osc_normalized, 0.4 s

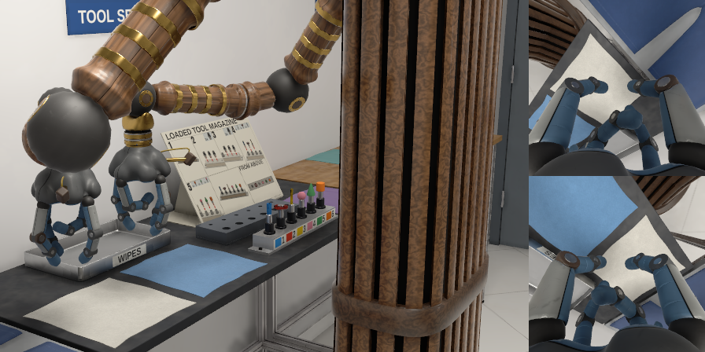R 480 87 159, 0 0 -100, 1 100 0, 0, tips 0 -39 179, 34 0 179, 0 -26 113, -34 0 179. L 483 291 160, -1 0 -100, 0 100 0, 0, tips 0 40 179, 35 0 179, 0 26 113, -35 0 179. Base. Camera -569 1227 648, 52 -82 -24, -84 -54 0

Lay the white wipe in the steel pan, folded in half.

[0.002, -0.003, -0.227, 0.000, 0.000, 0.000, 1.00, 0.000, 0.000, 0.000, 0.000, 0.000, 0.000, 0.000, 0.000, 0.000, 0.000, 0.000, 0.000, 0.001, -0.001, -0.227, 0.004, -0.010, -0.013, 1.00, 0.000, 0.000, 0.000, 0.000, 0.000, 0.000, 0.000, 0.000, 0.000, 0.000, 0.000, 0.000, 0.000, 0.000, 0.000]
